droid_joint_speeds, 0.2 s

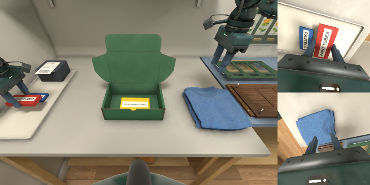R joints 114 45 -104 77 -74 95 -59, 532 -294 194, 1 2 -100, 100 -1 1, 44. L joints 97 69 -99 82 -87 88 -78, 474 470 72, 0 0 -100, -100 0 0, 51. Torso joints 279. Base. Head 0 42. Camera 113 0 434, 74 0 -67, 0 -100 0

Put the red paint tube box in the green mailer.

[0.00, 0.00, 0.00, 0.00, 0.00, 0.00, 0.00, 0.60, 0.18, -0.11, 0.18, 0.51, 0.07, 0.33, 0.63, 0.56, -0.001, 0.000, 0.000, 0.00, 0.00, 0.00]
